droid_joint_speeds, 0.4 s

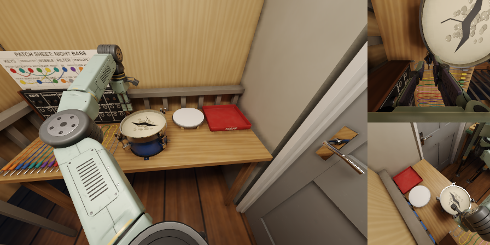R joints -36 107 80 51 83 108 84, 861 107 190, 0 0 -100, -98 19 0, 20. Torso joints 612. Head -16 39. Camera 238 -24 533, 75 -21 -63, -28 -96 0

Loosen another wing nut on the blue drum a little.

[-0.03, -0.04, 0.01, 0.06, 0.01, -0.04, -0.03, 0.83, 0.000, 0.00, 0.00]
